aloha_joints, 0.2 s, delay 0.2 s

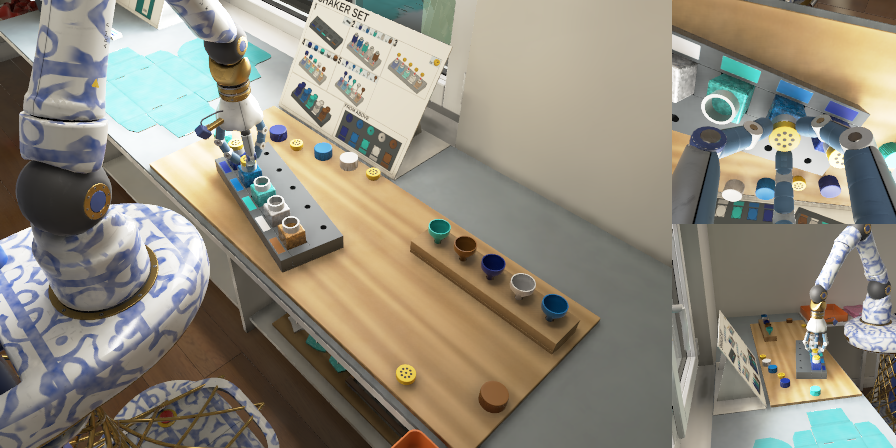R joints -27 27 -4 120 3 32 -48, 426 158 105, 2 0 -100, 35 94 1, 28, tips 0 -21 146, 19 11 146, -21 12 147. Torso joints 505. Base. Camera -40 -661 798, 47 55 -69, 75 -66 -2
[-0.474, 0.478, -0.071, 2.090, 0.046, 0.556, -0.846, 0.20, 0.000, -0.021, 0.146, 0.019, 0.011, 0.146, -0.021, 0.012, 0.147, 0.505, 0.000, 0.000, 0.000]

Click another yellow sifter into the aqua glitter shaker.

[-0.452, 0.525, -0.063, 1.903, 0.050, 0.708, -0.851, 0.32, 0.000, -0.030, 0.146, 0.027, 0.016, 0.147, -0.028, 0.016, 0.146, 0.505, 0.000, 0.000, 0.000]
